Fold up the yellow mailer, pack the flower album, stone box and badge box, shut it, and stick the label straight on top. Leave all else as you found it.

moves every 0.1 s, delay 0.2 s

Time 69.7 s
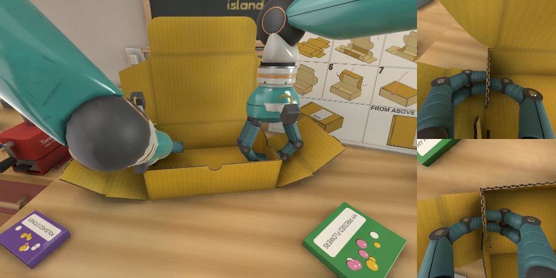C532 R527561326501598482400499493000t500490628i512505629m488505631e580486288 L469560339490562578599499513000t500508628i512493630m488493630e428467294 E500532

hold
R500503499t500512494i500491497m500485488
R500501500500501500500t500505498i500496499m500493495
R500501500t500499500i500501500m500501500
R500498500t500498500i500502500m500502500
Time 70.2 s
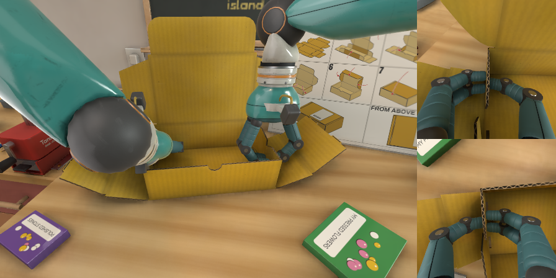C532 R527561326501598482400499493000t500490628i512505630m488505631e580485288 L469560339490561579599499513000t500508628i512493630m488493630e428468294 E500532

R501486499500503500500t500497500i500504500m500503500
R502473500500508501500t500496500i500504500m500504500
R505465500498516502500t500493500i500508500m500509499
R509465500496523502500t500495500e518483497
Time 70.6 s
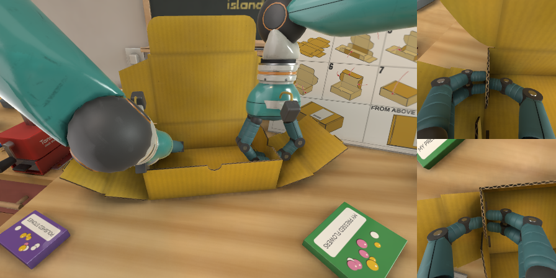C532 R526558325500598481400499495002t500488629i512507630m488507631e581484288 L469560339490561579599499513000t500508628i512493630m488493630e428467293 E500532

R515476502495528503500t500498501i500506501e520488494
R519489503494531503500m500502500e521496491
R521498503493532502500t500501500e521502490
R521500503492532502500t500506500i500496500m500496500e521503490
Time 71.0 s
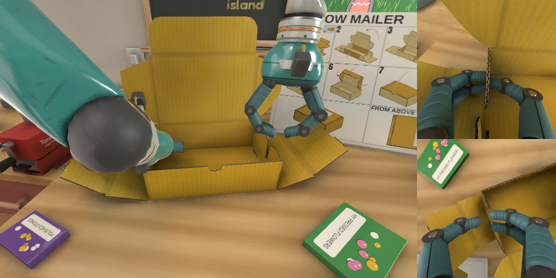C532 R530545325490597479404496526016t500482629i512514630m488515630e589478286 L469560339490561579599499513000t500508629i512493630m488493630e428468293 E500532

R521501503492532503500i500495500m500495500e522503488
R520500504493532503500
R520500503493532502500t500503498i500497499m500497499
R520500502493532502500t500501500i500499500m500499500
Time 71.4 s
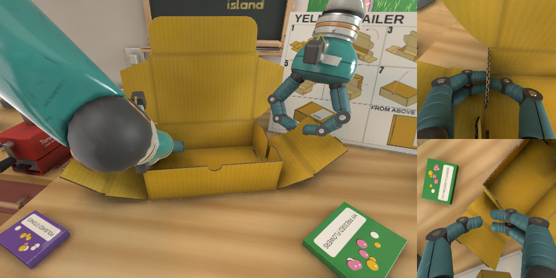C532 R539544327475594476427498569010t500487630i512513631m488513630e598479281 L469560339490561579599499513000t500508629i512493630m488493630e428467294 E500532

R521500502493532502500t500503498i500496498m500497499
R521500502493533502500t500498500i500500501m500500501
R520499503491532501500t500499501
R520500503490531501500i500501501e515495488
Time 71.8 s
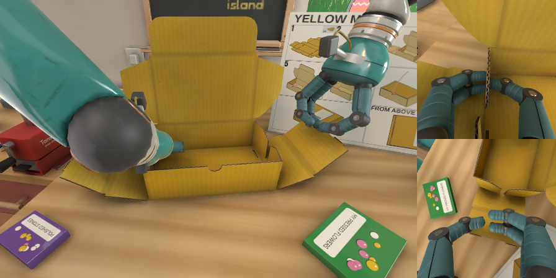C532 R547543328462591482468505594004t500489629i512510630m488511630e608480275 L469560339490561579599499513000t500508629i512493630m488493630e428467293 E500532

R519501504489531501500t500500501e512495489
R519502504488531500500e509497491
R517504507487530500500e505499495
R515509508486530499500
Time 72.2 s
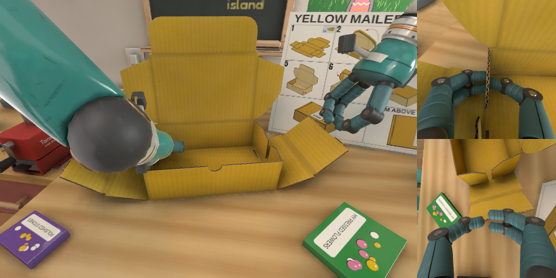C532 R556543329454588489514519597005t500488630i512510631m488511631e615478269 L469560339490561579599499513000t500508629i512493630m488493630e428468293 E500532

R513511510485529499500
R512511511485529499500
R511512512484530499500
R511512512484530498500
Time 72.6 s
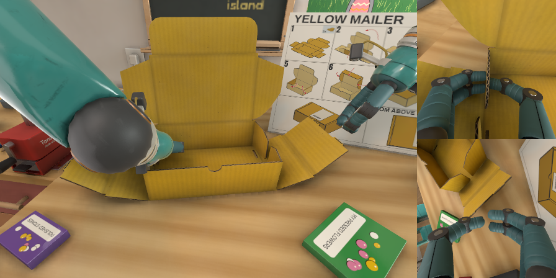C532 R563546333450586493554537576005t500488630i512510631m488511631e615479268 L469560339490561579599499513000t500508629i512493630m488493630e428468293 E500532

R509513510484528498500
R506515508485527498500
R502519505488522498500
R499521502492514499500e492507505
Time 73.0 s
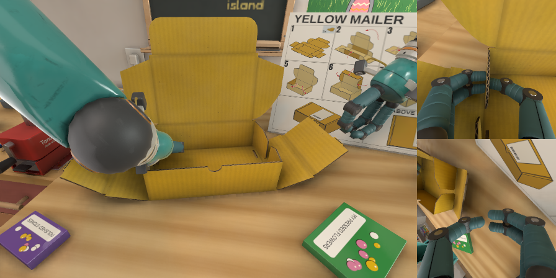C532 R567551337449586494579550535005t500488630i512510631m488511631e612481270 L469560339490561579599499513000t500508629i512493630m488493630e428468293 E500532

R498515501496507500500
R499505501499502500500
hold
hold
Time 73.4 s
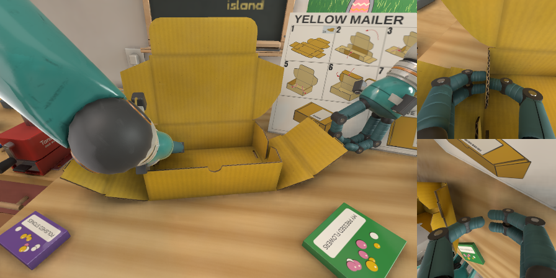C532 R567559339449586494585552508005t500488630i512510631m488511631e609484272 L469560339490561579599499513000t500508629i512493630m488493630e428468293 E500532

hold
hold
hold
R500499501
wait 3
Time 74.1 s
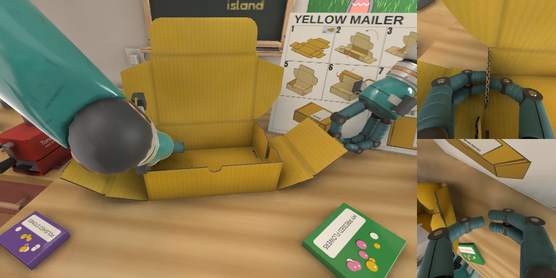C532 R567559339449586494585552509005t500488630i512510631m488511631e609485272 L469560339490561579599499513000t500508629i512493630m488493630e428468293 E500532

R496509498i500501500
R491515497500501500500
R483512496
R478504497t500499500m500501500
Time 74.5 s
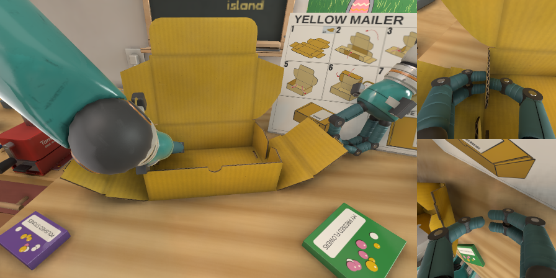C532 R566561338449586494585552509005t500488630i512510631m488511631e609485272 L469560339490561579599499513000t500508629i512493630m488493630e428468293 E500532

R479500498500500502500
R481499499500501504500t500497500i500503500m500503500
R483498500502503507500
R484495501505504509500t500496500i500504500m500503500
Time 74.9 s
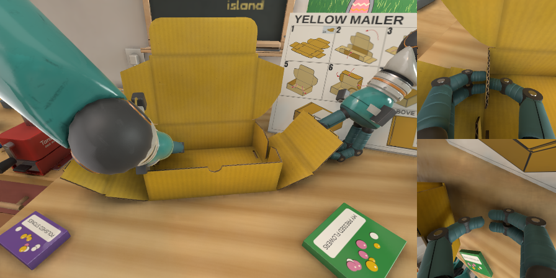C532 R558562337447585495584553508006t500488630i512511631m488511631e608487272 L469560339490561579599499513000t500508629i512493630m488493630e428468293 E500532

R486492501508506510500t500495500i500504500m500504500
R485489502510508510500t500495500
R483487503510510511500t500492500i500505500m500505500 Li500513491
R481485503510511512500i500503500m500503500e515502484 L499506499
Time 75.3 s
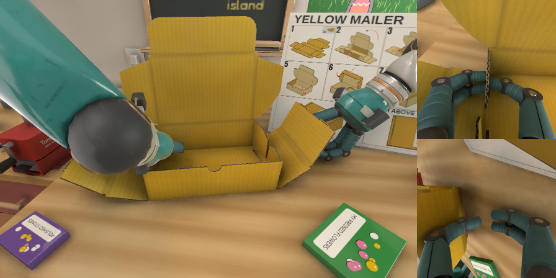C532 R551560338437577506577563507015t500483630i512515631m488515631e611489269 L469560339490561579599499513000t500508629i512493630m488493630e428468293 E500532

R477484501509511514500t500490501i500507500m500507500
R473483499508511515500t500494500i500503500m500503500
R472488499507510512500t500490500i500507500m500507500
R472495499507509507500t500494500i500503500m500503500
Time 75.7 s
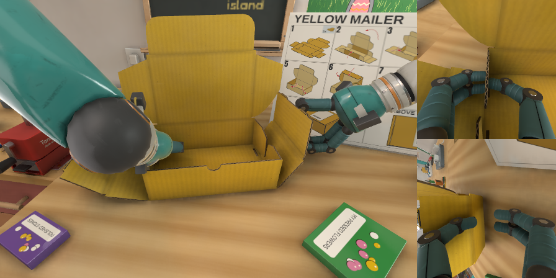C532 R541553339426562527565575505029t500475630i512521631m488521631e617491262 L469560339490561579599499513000t500508629i512493630m488493630e428468293 E500532

R473500498504505501500t500491500i500507500m500507500
R476501498502501495500t500492501
R481502499501500490500t500494500
R485504498501500488500i500500499m500500499
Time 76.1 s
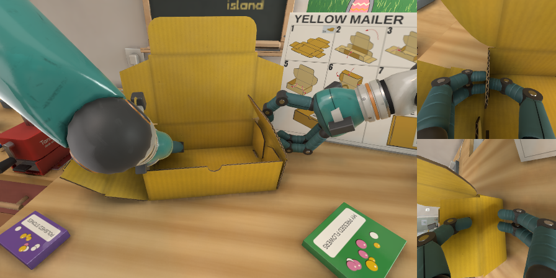C532 R530550339426554540561579505043t500467629i512527631m488526631e618493260 L469560339490561579599499513000t500508629i512493630m488493630e428468293 E500532

R491505498501500487500t500505501e484459527
R496506499501500487500t500504502i500498499m500498499e487475518
R498507500502501487500t500507501i500496499m500496499e493496507
R499508501503501484500t500504500i500497499m500497499e496514501
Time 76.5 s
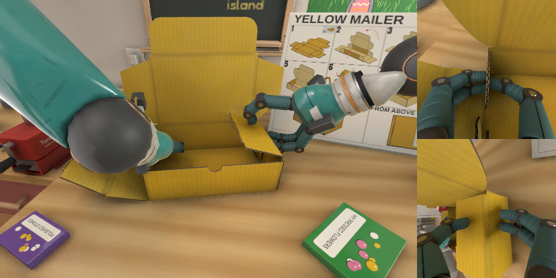C532 R525551338436565541573568507046t500465629i512528630m488528630e612477271 L469560339490561579599499513000t500508629i512494630m488493630e428468293 E500532

R500509503505502479500m500498500e494524500
R501510505508503477500t500503499i500497500m500497500e490528501
R503510506509504477500e486529502
R504510506509503478500t500503500m500497500e484529502
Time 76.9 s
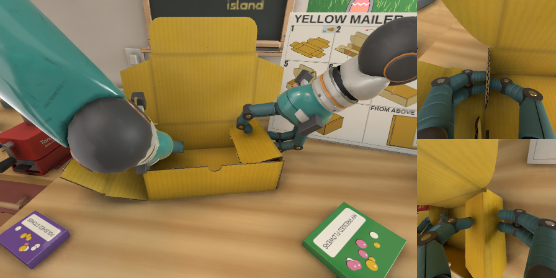C532 R524554339454576546588547509039t500469629i512525629m488525630e609480273 L469560339490561579599499513000t500508629i512494630m488493630e428468294 E500532

R504510505508502480500t500503500i500498500e483529502
R504511505507502482500t500503500i500498500m500498500e483527501
R505513504506502484500t500504500i500498500m500498500e484525500
R504512504506502488500i500498500m500498500e487522498
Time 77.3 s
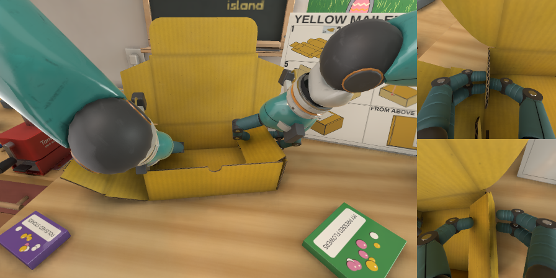C532 R525557340479580556598519510034t500471628i512522630m488522630e603492274 L469560339490561579599499513000t500508629i512494630m488493630e428468293 E500532

R503511503506501493500t500504500i500497500m500497500e492519495
R504508503506500492500t500505500i500497500m500497500e493518494
R507505503506498487500t500506499i500496500m500497500e491519494
R507504502505498488500t500506498i500496499m500496499e492517494 L499506499
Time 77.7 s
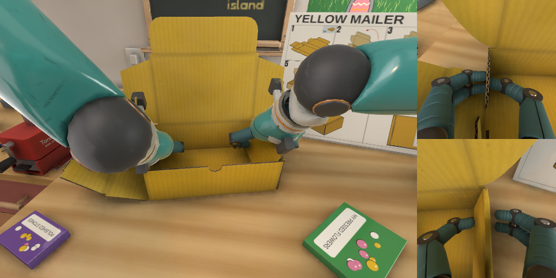C532 R526561342491577563599503510029t500473629i512520630m488519630e598501273 L469560339490561579599499513000t500508629i512494630m488493630e428468293 E500532

R506503502502500493500t500507498e496512494
Rt500507498i500497499m500496499e499507496
Rt500508498i500496499m500496499
Rt500509497i500496499m500496499
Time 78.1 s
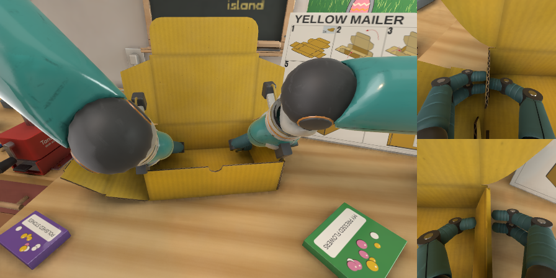C532 R527562342499574567599491512023t500476628i512516629m488516629e595507271 L469560339490561579599499513000t500508629i512494630m488493630e428468293 E500532

Rt500509497i500496499m500496499
Rt500510497i500496499m500496499
Ri500496500
Rt500510497i500495500m500497500
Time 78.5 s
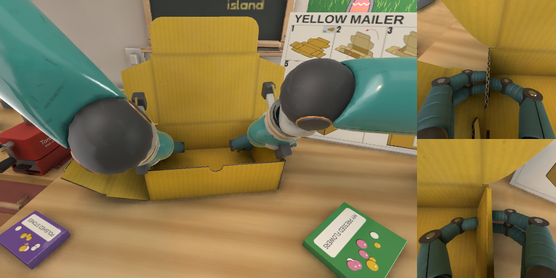C532 R527562342499574567599490512016t500479629i512512628m488511628e595508271 L469560339490561579599499513000t500508629i512494630m488493630e428468293 E500532

Rt500510496i500495499m500497500
hold
Rm500497499
hold
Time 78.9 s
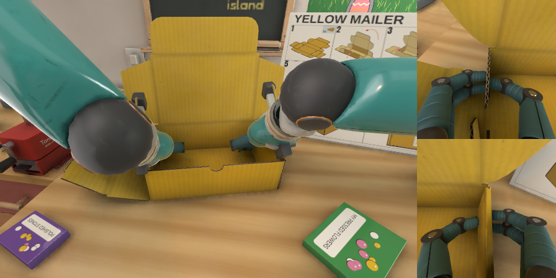C532 R527562342499574567599490512013t500480630i512511629m488510628e595508271 L469560339490561579599499513000t500508629i512494630m488493630e428468293 E500532

R504503502501500500500
R504503502503500500500e502508493
R504505501505500500500e502512490
R504506501506500500500e502514488
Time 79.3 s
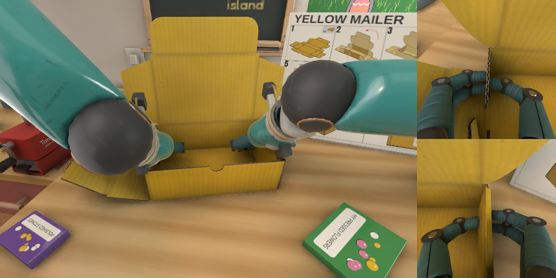C532 R527562342498573568599491512012t500481629i512511629m488509628e595508271 L469560339490561579599499513000t500508629i512494630m488493630e428468293 E500532

R504507501507500500500e502515486
R504509501508499500500t500510495i500493497m500495499e502517485
R504511500509499501500e502518483
R504512499509499501500t500508497i500493498e502518482
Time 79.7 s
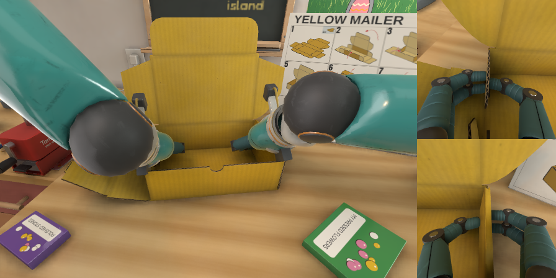C532 R527562342498568573599490512009t500484629i512511629m488509628e595513267 L469560339490561579599499513000t500508629i512494630m488493630e429468293 E500532

R504513499509499501500m500495498e502518481
R504513499509498501500i500493497e503519481
Re503518481
R504512500
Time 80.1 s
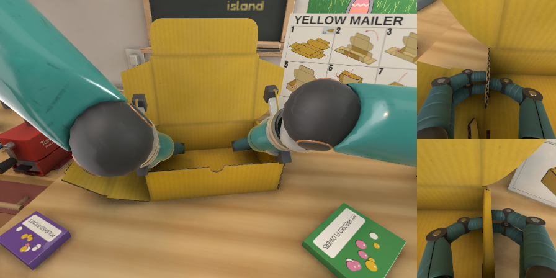C532 R527562343498566575599490512005t500487628i512510630m488509629e594517264 L469560339490561579599499513000t500508629i512494630m488493630e429468293 E500532

Re503514483
hold
R504512500508499501500
hold
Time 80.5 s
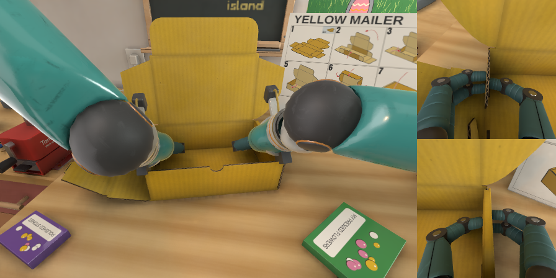C532 R527562343498566575599490512005t500487628i512510630m488509629e594519262 L469560339490561579599499513000t500508629i512494630m488493630e429468294 E500532

hold
R503511500505498501500 L499503500502500500500t500488492i500511493m500510495
R501509499502498501500t500509494i500490495m500492497e502508491 L501501500500500500500t500495497i500505497m500504498
R501507499499499502500t500510493i500489494m500491496e502506492 L501499501t500501500i500499500m500499500
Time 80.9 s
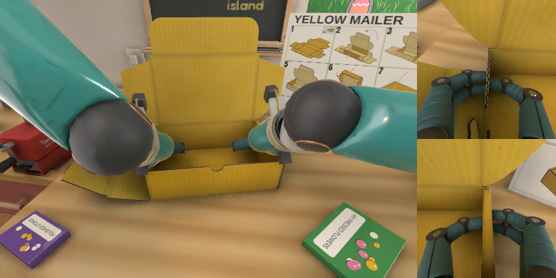C532 R527562343498566575599490512005t500487628i512510630m488509629e593520262 L469560339490561579599499513000t500508629i512494630m488493630e429468294 E500532

R501505500497499503500t500512493i500488494m500489496 L501497502t500502500i500498500m500498500
R501505500498499502500 L500486502502500500500t500503500i500497500m500497500
L499475500500500499500t500504500i500496500m500496500
R501505499t500512492i500489495m500490495 L493465497495501497500t500507500i500492500m500493500
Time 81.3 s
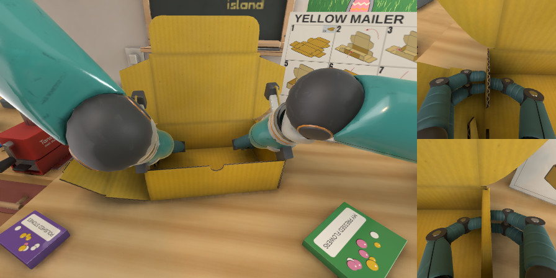C532 R527562342496570571599493513005t500487629i512509629m488508629e593520262 L470559338491562578599499513002t500510629i512492631m488492631e428467294 E500532

L485465494490503495500t500499500i500499500m500499500e468456489
L470475490484505491500t500498500e448458479
L458490485479506487500i500503500e427474466
L453498482476506484500e425486457
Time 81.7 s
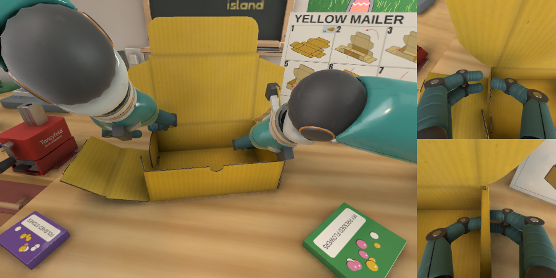C532 R527562342495570572599493513004t500487629i512509630m488508629e593520261 L466544336497569572599494510009t500514629i512487631m488488631e419453291 E500532

L455498484477507484500e444482458
L470499490484505488500e475481475
L485500496491503493500e494486490
L491503497493502496500e501490497
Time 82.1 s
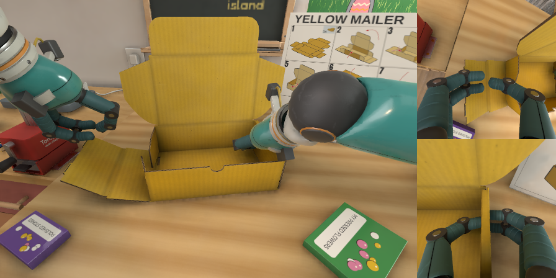C532 R527562342495569572599493513004t500487629i512509630m488508629e594520261 L447543329520586546596474506006t500512629i512489630m488489630e391443275 E500532

L490503497494501497500e504489499
L490504495494502497500
L491503496494502497500e511486503
L490502499495501497500e507489501
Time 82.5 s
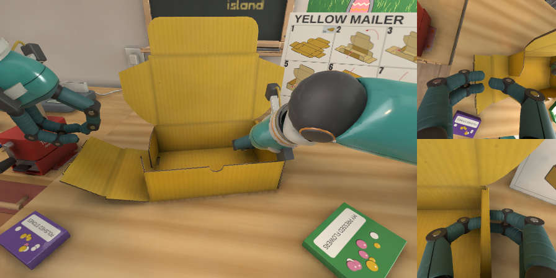C532 R527562342495569572599493513004t500487629i512509630m488508629e594520261 L443543327528589537595468506006t500512629i512489630m488489630e390438272 E500532

L489503500495500497500e498499498
L490505498494501496500e485513493
L488511497492502493500e469534486
L484515498490503491500e467543484
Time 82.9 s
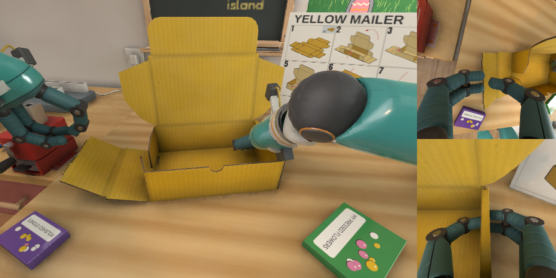C532 R527562342495569572599493513004t500487629i512509630m488508629e594520261 L439544326533590530593464507005t500512629i512489630m488489630e392434272 E500532

L481517498489503490500e475542487
L485517499490503490500
L492523500492502492500
L499524502494501495500
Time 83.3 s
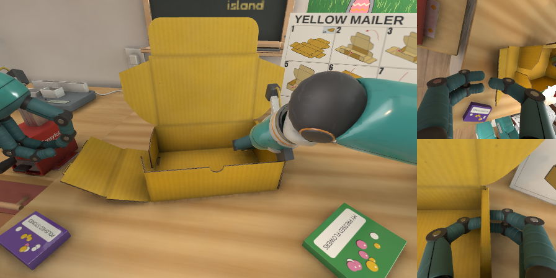C532 R527562342495569572599493513004t500487629i512509630m488508629e594520261 L432550324545588516588453509005t500512629i512489630m488489630e380450266 E500532

L502515502497501497500
L501505501
hold
L500501500
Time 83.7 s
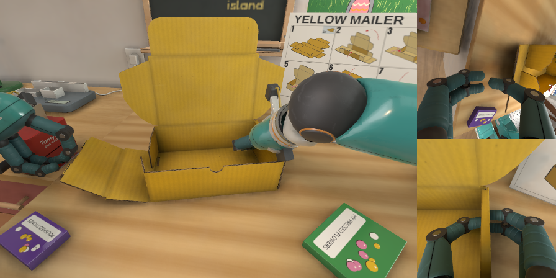C532 R527562342495569572599493513004t500487629i512509630m488508629e594520261 L431558324552585508585448511005t500512629i512489630m488489630e379461267 E500532

L501503500
L501511500499500501500
L505515501
L518510502
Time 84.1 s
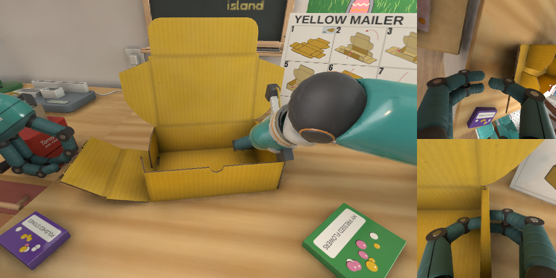C532 R527562342495569572599493513004t500487629i512509630m488508629e594520261 L431558324551585508585448511005t500512629i512489630m488489630e379461267 E500532

L528503504t500501500i500499500m500499500
L527500504501500498500
Rt500513491i500490495m500490494 L521499503502499496500t500503500i500497500m500497500
L516497503504497494500t500503500i500498500
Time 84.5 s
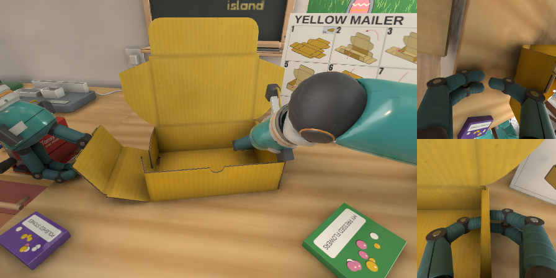C532 R527562342495569572599493513004t500487629i512509630m488508629e594520261 L439562325551585508585448511006t500512629i512489630m488489630e383464271 E500532

L515495504508495492500t500506500i500495500m500495500
L513492506511493492500t500506500
L514489506512491492500t500508501i500495500m500495500
L516487507512490492500t500508501i500495500m500495500
